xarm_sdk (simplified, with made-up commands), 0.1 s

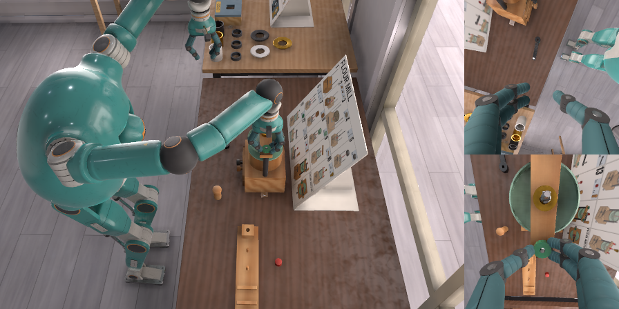R 595 -77 240, 0 0 -100, 100 9 0, 18, tips 0 -19 145, 12 17 146, -12 17 146. L 388 245 350, -1 0 -100, -96 -29 1, 36, tips 0 26 145, 12 -26 147, -12 -26 146. Base. Camera 549 -874 1221, -5 62 -79, 100 3 -3
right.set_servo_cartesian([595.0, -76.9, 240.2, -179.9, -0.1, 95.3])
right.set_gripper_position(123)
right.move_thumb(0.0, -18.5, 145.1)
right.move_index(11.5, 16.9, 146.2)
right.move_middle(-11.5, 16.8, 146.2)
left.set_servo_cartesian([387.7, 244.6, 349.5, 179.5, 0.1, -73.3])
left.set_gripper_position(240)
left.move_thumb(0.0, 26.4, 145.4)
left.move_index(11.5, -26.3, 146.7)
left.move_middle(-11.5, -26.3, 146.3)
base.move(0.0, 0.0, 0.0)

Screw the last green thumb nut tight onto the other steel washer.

right.set_servo_cartesian([595.5, -76.2, 241.1, -179.9, -0.2, 67.4])
right.set_gripper_position(22)
right.move_thumb(0.0, -2.5, 138.7)
right.move_index(11.5, 7.6, 142.7)
right.move_middle(-11.5, 6.5, 142.5)
left.set_servo_cartesian([387.6, 244.7, 349.5, 179.5, 0.1, -73.3])
left.set_gripper_position(241)
left.move_thumb(0.0, 25.9, 145.2)
left.move_index(11.5, -26.5, 146.5)
left.move_middle(-11.5, -26.1, 146.4)
base.move(0.0, -0.2, 0.0)
